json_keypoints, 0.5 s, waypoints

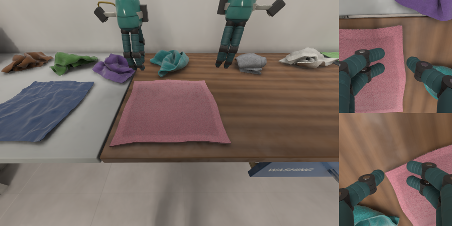R 550 -158 897, -2 1 -100, -95 32 2, 30, tips 0 -24 146, 12 23 146, -12 23 147. L 565 93 883, 4 -2 -100, 100 -7 4, 29, tips 0 24 146, 12 -22 146, -12 -22 146. Base. Head 0 45. Camera 189 0 1034, 71 0 -71, 0 -100 0
{"right": {"points": [552.9, -159.1, 1017.1, 573.9, -166.3, 896.6, 527.0, -150.2, 897.7], "thumb": [0.0, -23.9, 145.7], "index": [11.5, 22.8, 146.4], "middle": [-11.5, 22.7, 146.8]}, "left": {"points": [560.1, 94.8, 1003.2, 589.4, 91.0, 884.3, 540.5, 94.5, 882.3], "thumb": [0.0, 23.8, 145.6], "index": [11.5, -22.4, 146.1], "middle": [-11.5, -22.4, 146.1]}, "base": [0.0, 0.0, 0.000], "head": [0.001, 0.785]}

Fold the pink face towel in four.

{"right": {"points": [592.4, -102.0, 949.6, 608.3, -101.7, 828.1, 558.7, -101.8, 831.8], "thumb": [0.0, -24.1, 145.9], "index": [11.5, 22.6, 147.1], "middle": [-11.5, 22.7, 147.0]}, "left": {"points": [591.3, 96.5, 951.9, 609.3, 95.2, 830.8, 560.1, 95.3, 833.5], "thumb": [0.0, 23.4, 145.1], "index": [11.5, -22.7, 146.2], "middle": [-11.5, -22.7, 146.2]}}
